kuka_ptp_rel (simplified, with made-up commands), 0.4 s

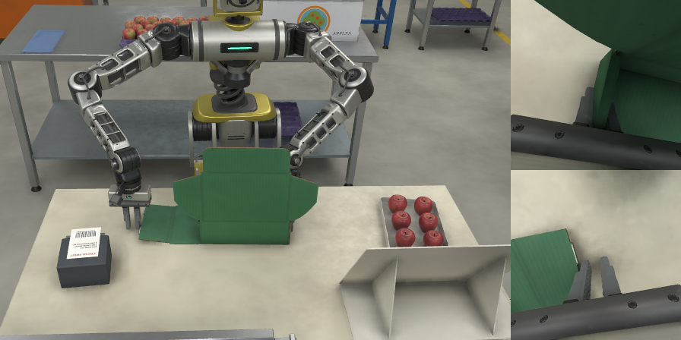R joints 65 57 -88 87 74 -66 39, 473 -339 15, 10 -1 -99, -10 -99 0, 15. L joints 86 21 -119 82 71 -51 67, 532 101 23, 31 -3 -95, -9 -100 0, 9. Torso joints 422. Base. Camera 1730 -169 1062, -81 12 -57, 12 99 3

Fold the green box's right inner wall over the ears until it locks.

R: PTP_REL {A1 0.02, A2 -0.69, A3 0.01, A4 0.89, A5 -0.68, A6 -0.48, A7 1.64}
L: PTP_REL {A1 0.03, A2 0.10, A3 -0.02, A4 0.15, A5 -0.07, A6 0.00, A7 0.08}
L: GRIP(0.0)
